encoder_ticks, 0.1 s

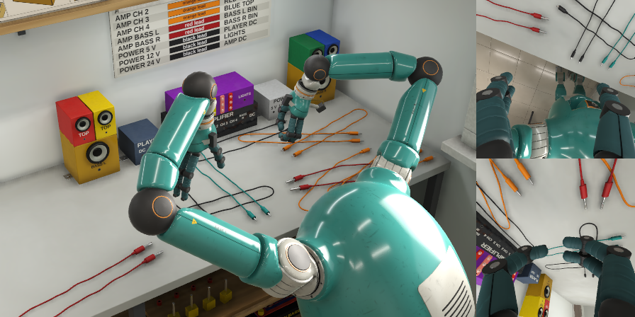R joints 46 125 9 123 124 -70 -97, 433 -273 134, 31 17 -93, -76 63 -14, 20, tips 0 -19 129, 12 18 131, -12 18 131. L joints 156 74 -72 105 -47 113 -14, 372 167 258, 0 0 -100, 0 -100 0, 126, tips 0 75 145, 12 -74 147, -12 -74 147. Torso joints 326. Base. Camera -491 1220 1231, 48 -67 -56, -81 -59 2
2577,3473,2147,3445,3458,1247,950,20,0,-19,129,12,18,131,-12,18,131,3825,2892,1226,3246,1516,3334,1892,126,0,75,145,12,-74,147,-12,-74,147,326,0,0,2048

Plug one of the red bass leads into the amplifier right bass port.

2586,3465,2164,3429,3510,1165,881,20,0,-19,129,12,17,130,-12,17,130,3825,2892,1226,3246,1516,3334,1892,126,0,75,145,12,-74,147,-12,-74,147,326,0,0,2048
